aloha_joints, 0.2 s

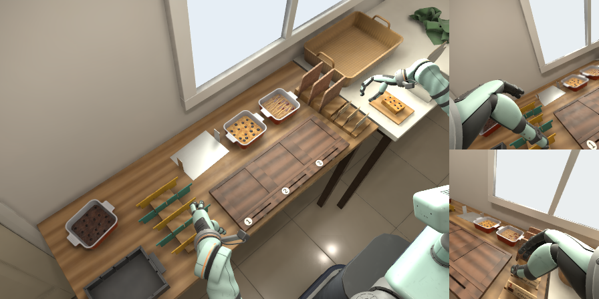R joints 41 80 -1 87 126 -82 41, 555 -399 211, 4 55 -84, 99 5 9, 24, tips 13 21 105, 18 57 106, 3 57 105. L joints 53 84 4 90 126 -97 56, 528 388 335, 16 -45 -88, -98 0 -18, 81, tips 13 10 103, 18 -89 104, 3 -89 105. Torso joints 188. Base. Camera 245 582 1217, 41 -35 -85, -65 -76 0
[0.934, 1.474, 0.070, 1.568, 2.195, -1.687, 0.986, 1.00, 0.013, 0.010, 0.103, 0.018, -0.089, 0.104, 0.003, -0.089, 0.105, 0.714, 1.392, -0.020, 1.510, 2.207, -1.430, 0.708, 0.29, 0.013, 0.021, 0.105, 0.018, 0.057, 0.106, 0.003, 0.057, 0.105, 0.188, 0.000, 0.000, 0.000]

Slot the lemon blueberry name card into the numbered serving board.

[0.935, 1.469, 0.069, 1.559, 2.194, -1.688, 0.978, 1.00, 0.013, 0.010, 0.103, 0.018, -0.089, 0.104, 0.003, -0.089, 0.105, 0.725, 1.389, -0.030, 1.509, 2.202, -1.432, 0.713, 0.29, 0.013, 0.021, 0.105, 0.018, 0.057, 0.106, 0.003, 0.058, 0.105, 0.188, -0.018, -0.018, -0.014]
